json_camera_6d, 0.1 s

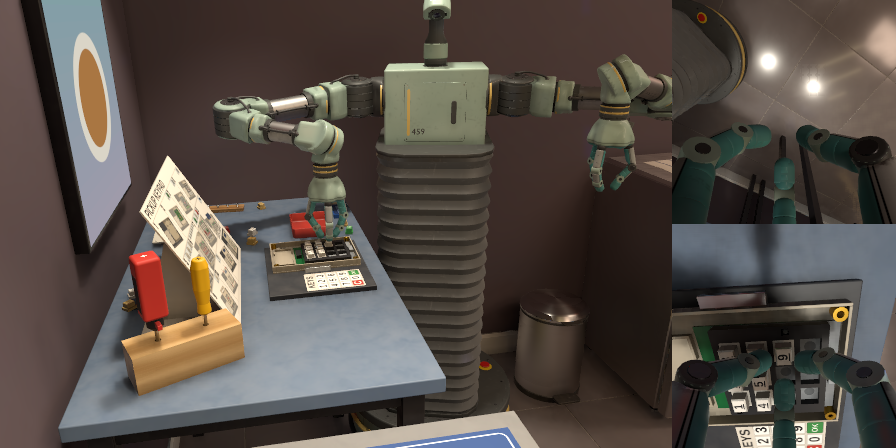R -19 25 1429, 4 95 32, 91 10 -40, 20, tips 0 -20 146, 16 9 145, -14 8 146. L 615 -94 1315, 3 93 35, 95 8 -30, 25, tips 0 20 147, 18 -10 147, -18 -10 147. Base. Camera 1446, -4 -94 -35
{"right": {"position": [-0.019, 0.025, 1.429], "rotation": [0.411, -0.305, 0.859, 0.911, 0.098, -0.401], "gripper": 0.020, "thumb": [0.000, -0.020, 0.146], "index": [0.016, 0.009, 0.145], "middle": [-0.014, 0.008, 0.146]}, "left": {"position": [0.615, -0.094, 1.315], "rotation": [0.309, -0.345, 0.886, 0.950, 0.081, -0.300], "gripper": 0.025, "thumb": [0.000, 0.020, 0.147], "index": [0.018, -0.010, 0.147], "middle": [-0.018, -0.010, 0.147]}, "base": [0.000, 0.000, 0.000]}

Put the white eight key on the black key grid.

{"right": {"position": [-0.020, 0.007, 1.423], "rotation": [0.411, -0.307, 0.859, 0.911, 0.098, -0.401], "gripper": 0.022, "thumb": [0.000, -0.019, 0.147], "index": [0.017, 0.010, 0.146], "middle": [-0.017, 0.010, 0.147]}, "left": {"position": [0.615, -0.094, 1.315], "rotation": [0.309, -0.345, 0.886, 0.950, 0.080, -0.301], "gripper": 0.025, "thumb": [0.000, 0.021, 0.147], "index": [0.018, -0.010, 0.147], "middle": [-0.017, -0.010, 0.147]}, "base": [0.000, 0.000, 0.000]}
